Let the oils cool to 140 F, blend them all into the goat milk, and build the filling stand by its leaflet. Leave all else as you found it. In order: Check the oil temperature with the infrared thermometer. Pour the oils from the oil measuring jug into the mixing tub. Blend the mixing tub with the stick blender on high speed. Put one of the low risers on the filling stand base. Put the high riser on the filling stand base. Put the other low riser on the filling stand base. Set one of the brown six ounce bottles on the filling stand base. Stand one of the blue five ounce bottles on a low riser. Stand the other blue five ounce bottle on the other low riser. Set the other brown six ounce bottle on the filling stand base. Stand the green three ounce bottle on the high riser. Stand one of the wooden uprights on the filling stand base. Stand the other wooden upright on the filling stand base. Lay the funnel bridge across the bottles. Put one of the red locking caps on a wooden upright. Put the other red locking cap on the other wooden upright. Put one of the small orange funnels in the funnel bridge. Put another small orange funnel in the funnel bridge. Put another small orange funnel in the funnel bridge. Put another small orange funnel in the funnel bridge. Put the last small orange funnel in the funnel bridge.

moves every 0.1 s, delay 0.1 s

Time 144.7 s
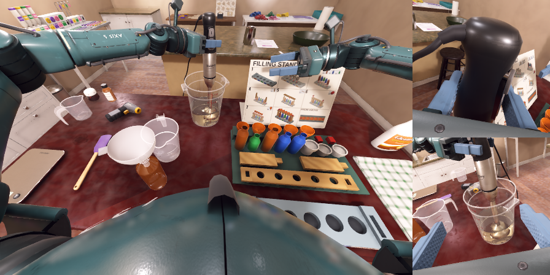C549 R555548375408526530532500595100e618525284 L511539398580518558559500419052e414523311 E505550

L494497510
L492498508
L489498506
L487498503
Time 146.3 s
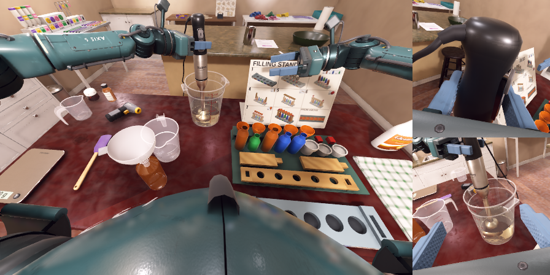C549 R555548375408526530532500595100e618525284 L503539394580517558559500419052e406524307 E505550

L513498498
L512497502
L511497505
L509498507
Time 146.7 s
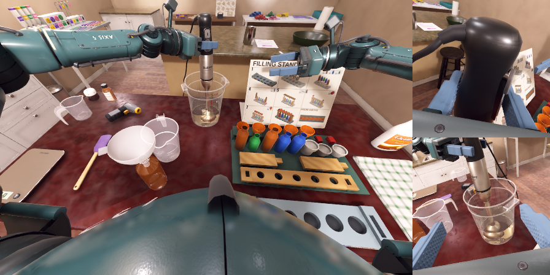C549 R555548375408526530532500595100e618525284 L508539394580517558559500419052e410522309 E505550

L507499509
L503498511
L501498511
L497498511
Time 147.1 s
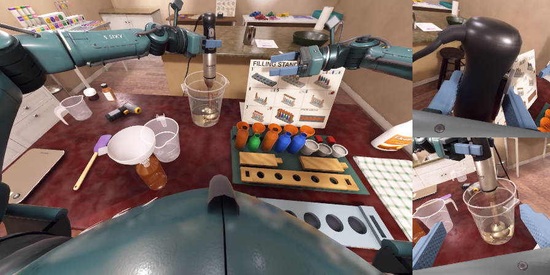C549 R555548375408526530532500595100e618525284 L511539398580518558559500419052e414523311 E505550

L494498510
L491498509
L489498506
L488498503
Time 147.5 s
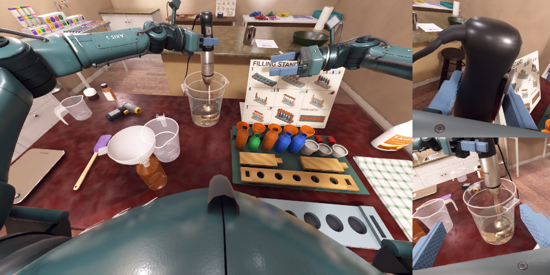C549 R555548375408526530532500595100e618525284 L508539403580518558559500419052e416526312 E505550

L487497500
L488497497
L489499493
L491498490
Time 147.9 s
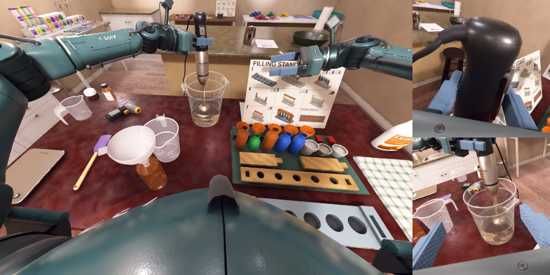C549 R555548375408526530532500595100e618525284 L503539403580518558559500419052e413528311 E505550

L492498490
L496497493
hold
hold
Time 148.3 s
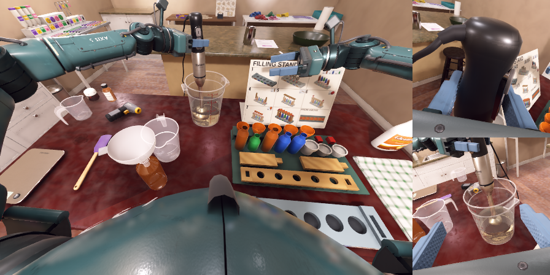C549 R555548375408526530532500595100e618525284 L500539400580518558559500419052e408527309 E505550

hold
hold
hold
hold
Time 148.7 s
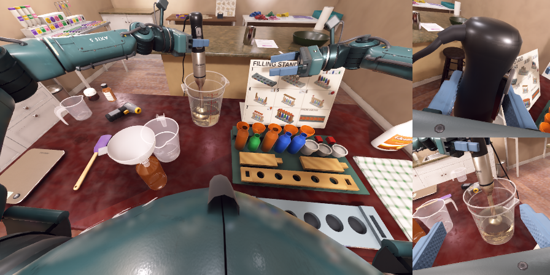C549 R555548375408526530532500595100e618525284 L500539400580517558559500419052e408527309 E505550

L499498494
L499498489500501500500
L501498487
L505498487
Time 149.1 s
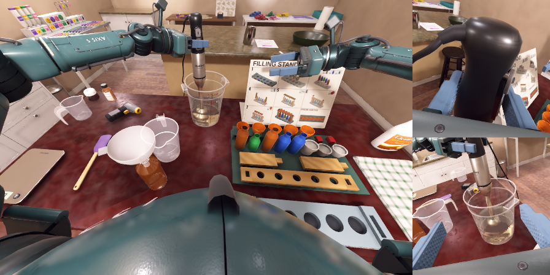C549 R555548375408526530532500595100e618525284 L500539397580518557558500419052e407526308 E505550

L509498489
L511498492
L512498495
L513497498
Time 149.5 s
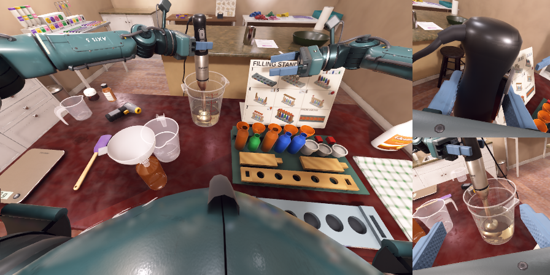C549 R555548375408526530532500595100e618525284 L504539393580518557558500419052e407524307 E505550

L512498502
L511498505
L509498507
L507498509
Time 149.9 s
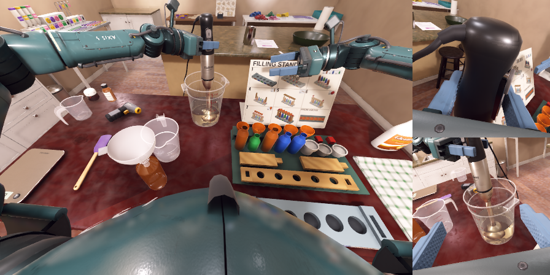C549 R555548375408526530532500595100e618525284 L509539395580518557558500419052e411523309 E505550

L504498511
L501498512
L497498511
L494498510
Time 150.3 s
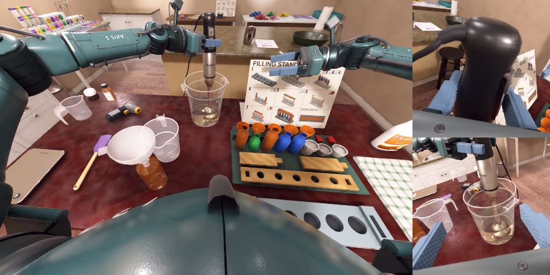C549 R555548375408526530532500595100e618525284 L510539400580518557558500419052e415525312 E505550

L491497508
L489498506
L487498503
L487498500
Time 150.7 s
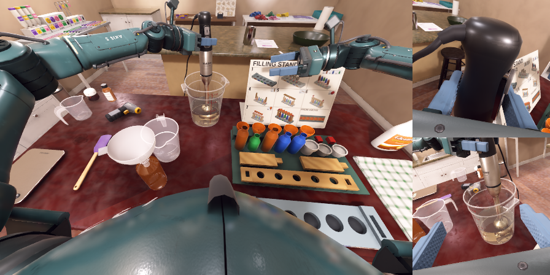C549 R555548375408526530532500595100e618525284 L506539403580518557558500419052e416528312 E505550

L488498497
L489498494
L491498490
L492498489
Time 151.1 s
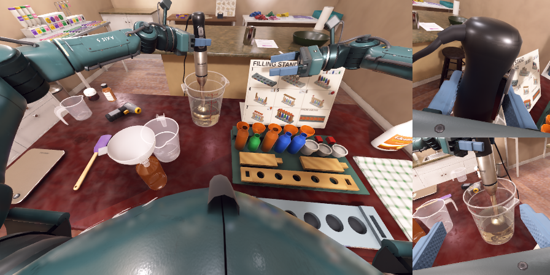C549 R555548375408526530532500595100e618525284 L501539401580518557558500419052e410528310 E505550

L496498487
L499497487
L503497487
L505498488
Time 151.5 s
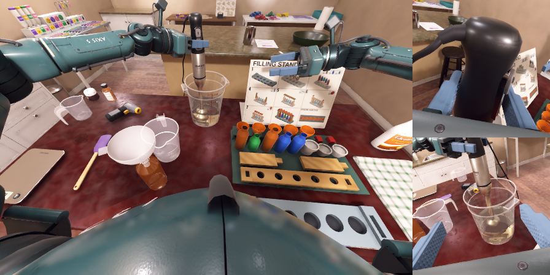C549 R555548375408526530532500595100e618525284 L500539397580518557558500419052e407527308 E505550

L508498490
L510497492
L512498495
L513498498
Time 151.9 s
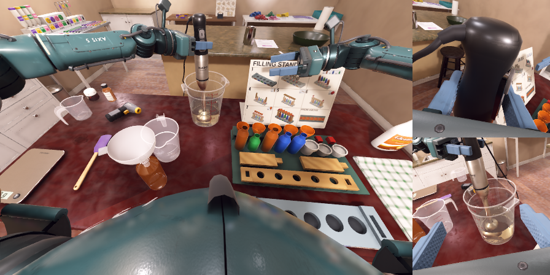C549 R555548375408526530532500595100e618525284 L504539393580518557558500419052e406524307 E505550

L513497502
L511498504
L509498507
L507498510
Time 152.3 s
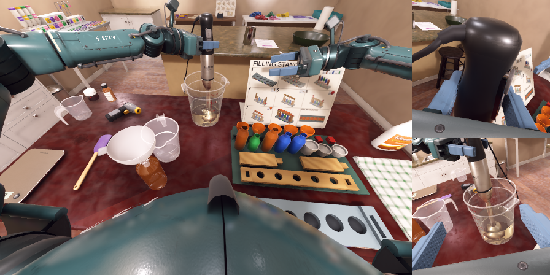C549 R555548375408526530532500595100e618525284 L509539394580518557558500419052e411523309 E505550

L504498511
L501498511
L497498511
L494498510e504503502
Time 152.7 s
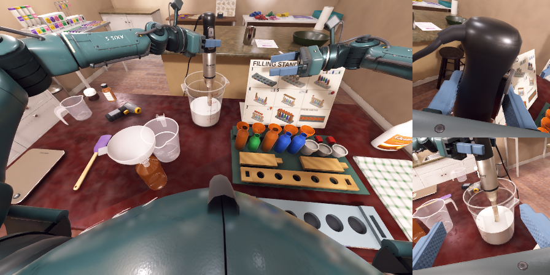C549 R555548375408526530532500595100e618525284 L510539400580518557558500419052e415525312 E505550

L491498508
L489498506
L487498504
L487498500
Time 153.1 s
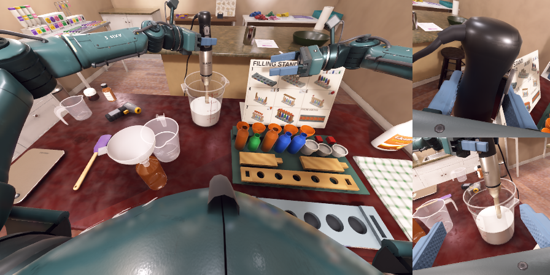C549 R555548375408526530532500595100e618525284 L506539403580518557558500419052e416527312 E505550

L488498497
L489498494
L494498495
hold
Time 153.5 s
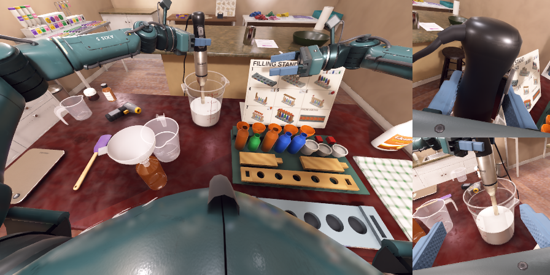C549 R555548375408526530532500595100e618525284 L501539402580518557558500419052e412528311 E505550

hold
hold
hold
hold
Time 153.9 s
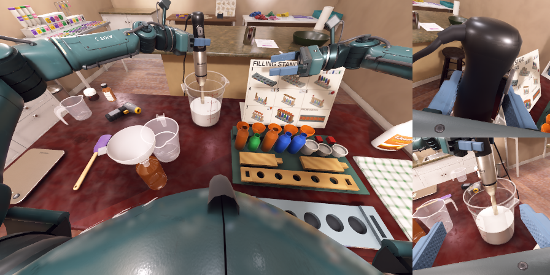C549 R555548375408526530532500595100e618525284 L501539402580518557558500419052e411528310 E505550

hold
L497498494
L495497489500499499500
L495497487
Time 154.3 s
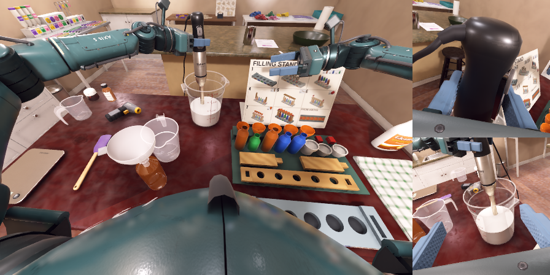C549 R555548374408526530532500595100e617525284 L501539401580518557558500419052e410528310 E505550

L498497486
L503498487
L506498488
L509498490
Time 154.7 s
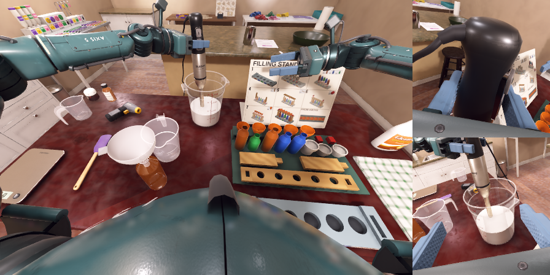C549 R555548375408526530532500595100e618525284 L501538395580517558559500419052e406525307 E505550

L510498492
L512497495
L512498498
L512497502
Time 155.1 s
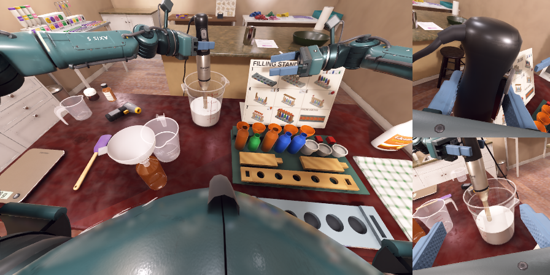C549 R555548375408526530532500595100e618525284 L505539393580517558559499419052e407523307 E505550

L511497505
L510498507
L507499509
L504498511
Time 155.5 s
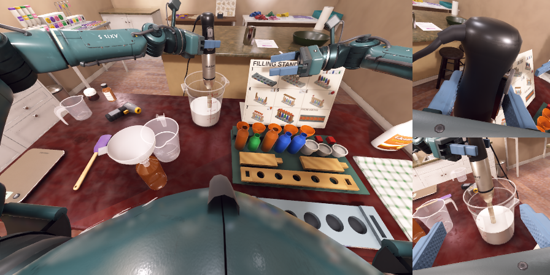C549 R555548375408526530532500595100e618525284 L510538395580517558559499419052e412522310 E505550

L500498512
L497498512
L494498510
L491498508
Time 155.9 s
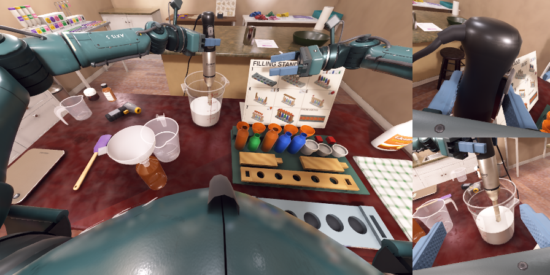C549 R555548375408526530532500595100e618525284 L510539401580517558559500419052e416525312 E505550

L489498506
L487499503
L488498500
L488498496
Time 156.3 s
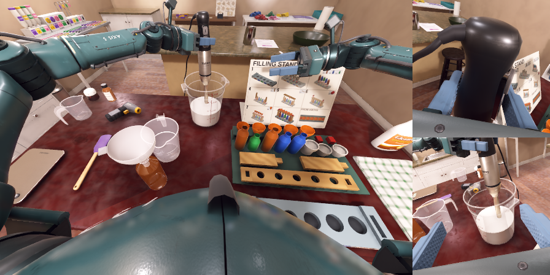C549 R555548375408526530532500595100e618525284 L505539404580517558559500419052e415528312 E505550

L489498493
L491497491
L493497489
L496498487
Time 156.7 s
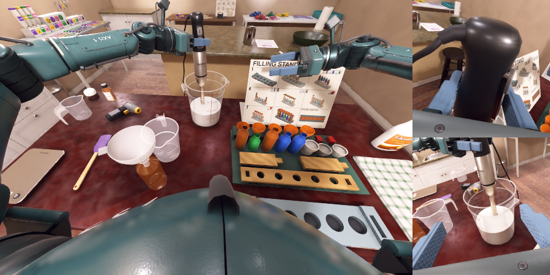C549 R555548375408526530532500595100e618525284 L501539401580517558559500419052e410528310 E505550

L498498487
L502498487
L506497488
L509497490
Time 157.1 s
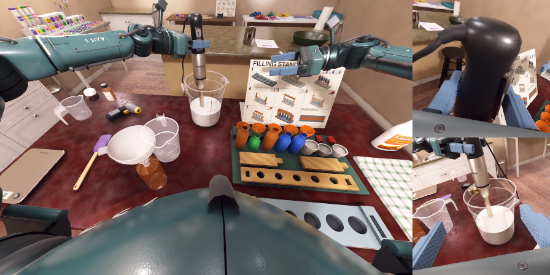C549 R555548375408526530532500595100e618525284 L501539395580517558559499419052e406526307 E505550

L510498492
L512498495
L513498498
L513498502
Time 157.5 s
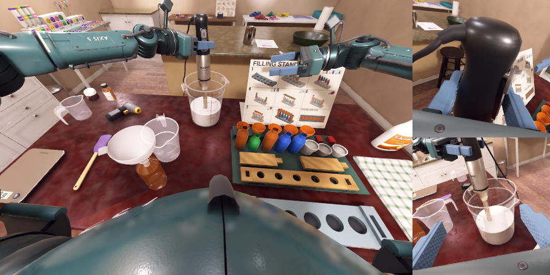C549 R555548375408526530532500595100e618525284 L505539393580517558559500419052e407523307 E505550

L511497505
L509498507
L507498509
L504498511
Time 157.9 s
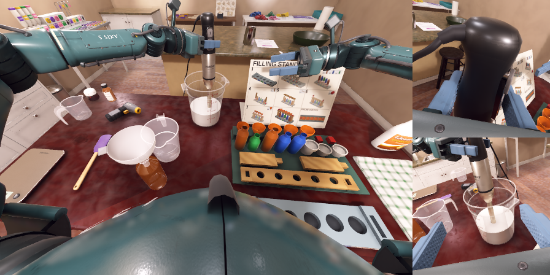C549 R555548375408526530532500595100e618525284 L510538396580517558559500419052e412523310 E505550

L500498512
L497498511
L494499510
L491498508
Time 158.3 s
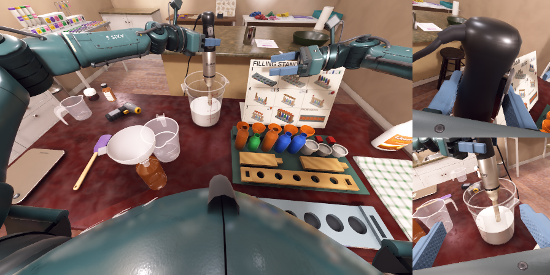C549 R555548375408526530532500595100e618525284 L510538401580517558559500419052e416525312 E505550

L489498506
L488498503
L488498501
L492498499
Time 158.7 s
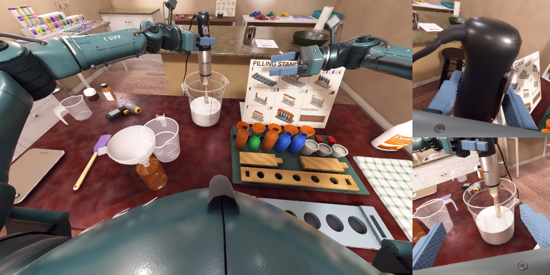C549 R555548375408526530532500595100e618525284 L505539404580517558559500419052e415528312 E505550

hold
hold
hold
hold
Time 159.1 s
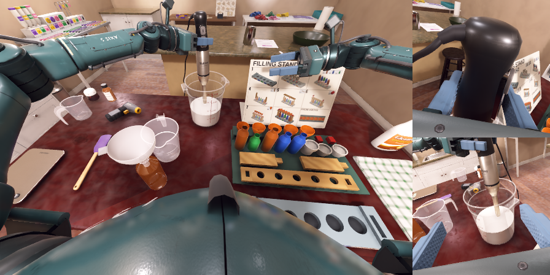C549 R555548375408526530532500595100e618525284 L504539403580517558559500419052e413528312 E505550

hold
hold
hold
hold
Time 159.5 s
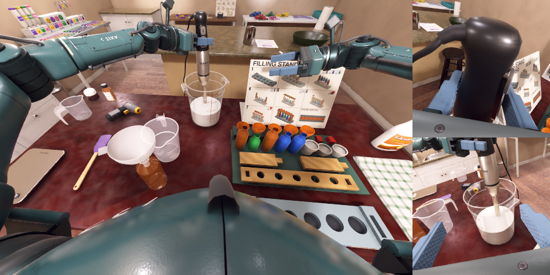C549 R555548375408526530532500595100e618525284 L504539403580517558559500419052e414528312 E505550

L496497497
L491497494501500500500
L490498491
L492498489
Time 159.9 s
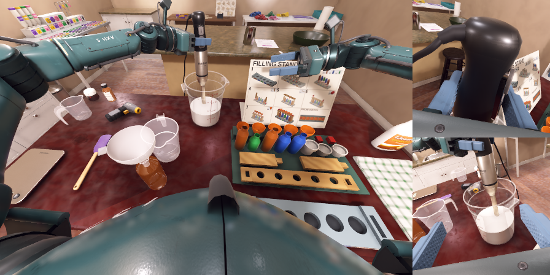C549 R555548375408526530532500595100e618525284 L501538402579517558559500419052e412528311 E505550

L496498487
L499497487
L503498487
L505497488
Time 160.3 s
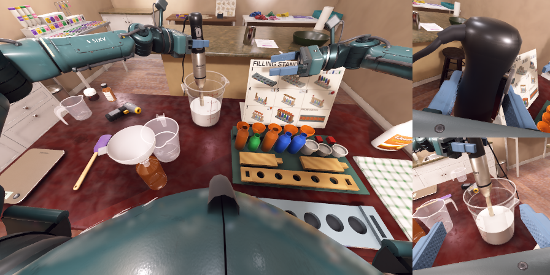C549 R555548375408526530532500595100e618525284 L500539397580517558559500419052e407527308 E505550

L508498490
L510497492
L513499495
L513497498
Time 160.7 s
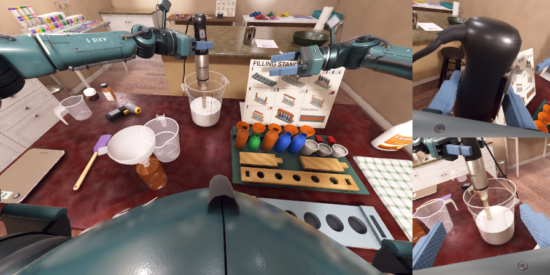C549 R555548375408526530532500595100e618525284 L505538393580517558559500419052e407523308 E505550

L512498501
L511497505
L509498507
L507499509
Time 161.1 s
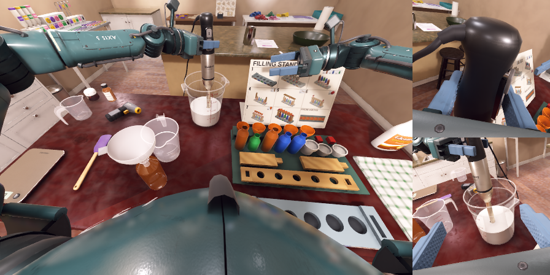C549 R555548375408526530532500595100e618525284 L510538395580517558559500419052e412523310 E505550

L504499511
L501498512
L497497512
L494498510
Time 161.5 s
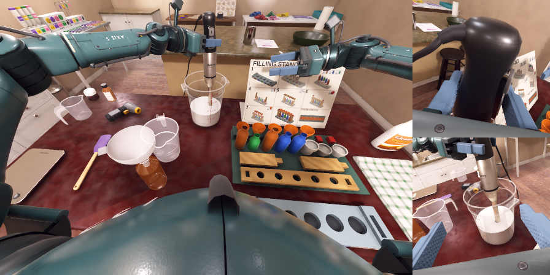C549 R555548375408526530532500595100e618525284 L511539400580517558559500419052e415525312 E505550

L491498508
L489499506
L487498503
L487497500
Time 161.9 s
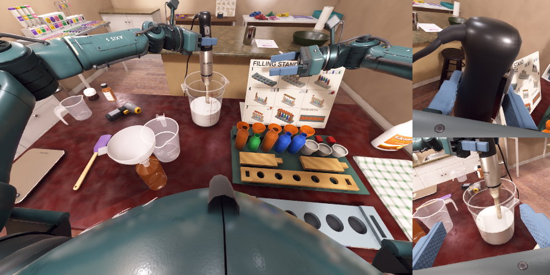C549 R555548375408526530532500595100e618525284 L506539404580517558559500419052e416528312 E505550

L488498496
L489498494
L491498491
L493497490
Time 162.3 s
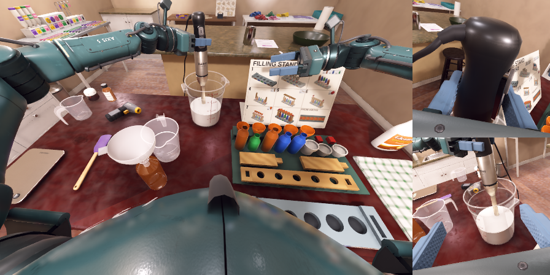C549 R555548375408526530532500595100e618525284 L501539402580517558559500419052e412529311 E505550

L496498492
hold
hold
hold
